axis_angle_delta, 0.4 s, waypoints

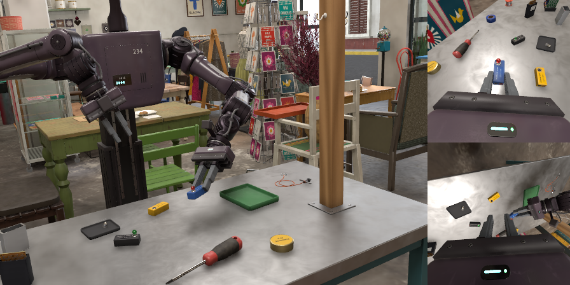R 495 -161 1083, 26 36 -90, 1 93 38, 24. L 642 -8 943, 44 -68 -58, -88 -45 -14, 24. Camera 1601 -486 1337, -85 47 -25, 49 87 -7

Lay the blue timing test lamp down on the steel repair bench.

right position: 0.0 -0.1 0.0; rotation: 0.98 0.04 -0.17 0.1
left position: 5.1 0.4 -3.0; rotation: -0.41 0.54 -0.74 10.4; gripper: 0.0
